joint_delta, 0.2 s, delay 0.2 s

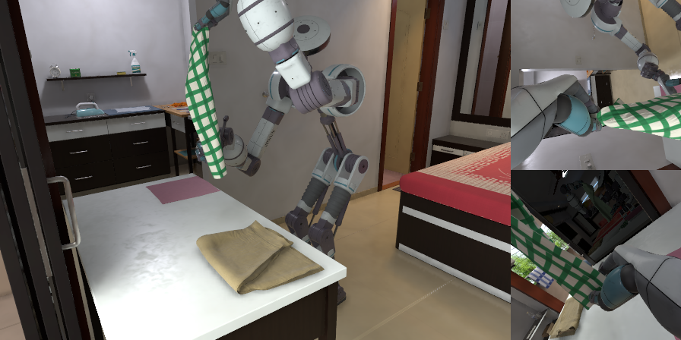R joints 51 13 -32 116 28 -46 83, 710 155 1036, 13 97 -20, 99 -14 0, 6, tips 21 45 153, 30 72 155, 6 72 154. L joints 118 32 -26 73 115 -104 -93, 743 189 1499, 55 -57 -61, 71 70 0, 0, tips 19 -48 154, 31 -63 155, 8 -62 155. Torso joints 436. Base. Camera 1290 1363 1394, -51 -81 -30, -84 54 -3

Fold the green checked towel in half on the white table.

R500500500500500500500494t500506501i500492500m500492500 Lt507461482i497525488m499513493 B500500500
